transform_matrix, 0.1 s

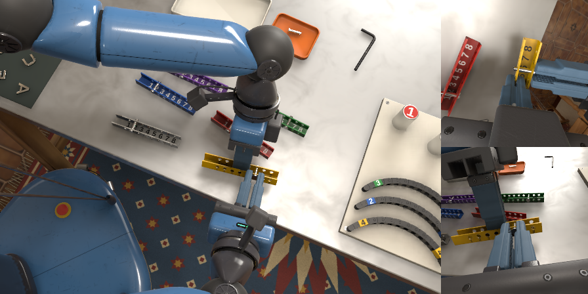R 500 -148 68, 61 68 -40, 76 -65 3, 8. L 500 -108 59, -25 -32 -91, -61 -68 40, 2. Camera 346 -296 792, 17 29 -94, 90 -44 3
right matrix: 0.247 0.756 0.607 0.500 0.321 -0.655 0.685 -0.148 0.915 0.026 -0.404 0.068; gripper: 0.008
left matrix: 0.755 -0.607 -0.249 0.500 -0.656 -0.685 -0.318 -0.108 0.023 0.403 -0.915 0.059; gripper: 0.002

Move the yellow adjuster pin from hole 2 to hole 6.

right matrix: 0.246 0.755 0.607 0.501 0.321 -0.655 0.685 -0.148 0.915 0.026 -0.403 0.068; gripper: 0.023
left matrix: 0.754 -0.608 -0.250 0.500 -0.657 -0.684 -0.319 -0.108 0.023 0.404 -0.914 0.059; gripper: 0.000
